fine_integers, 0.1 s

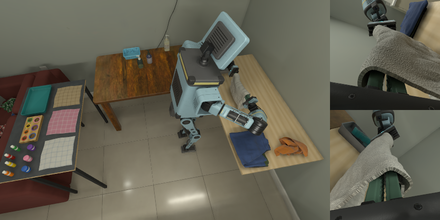R 438 -59 1012, 1 100 -1, 47 1 89, 5. L 436 121 1008, 0 -100 -3, -16 2 -99, 7. Base. Camera -349 -890 2207, 5 55 -83, 99 -15 -4
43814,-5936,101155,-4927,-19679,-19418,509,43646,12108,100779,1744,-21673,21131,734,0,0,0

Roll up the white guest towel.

42277,-5995,99515,-5559,-19387,-18875,447,42088,12096,99058,2598,-21371,20580,552,1,-1,-1
